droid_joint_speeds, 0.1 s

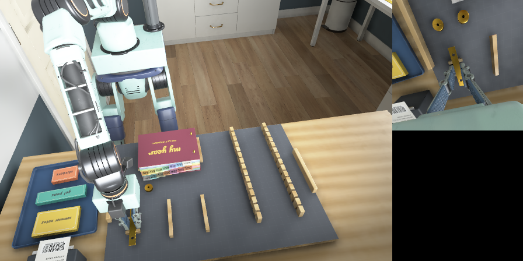R joints 11 65 21 66 -24 53 15, 658 0 43, 0 0 -100, 3 100 0, 17. Torso joints 396. Base. Camera 1020 153 745, -69 8 -72, 16 99 -5

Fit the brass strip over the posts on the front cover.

[-0.01, -0.31, 0.03, 0.23, 0.06, 0.08, 0.06, 1.00, -0.001, 0.000, 0.000, 0.00]
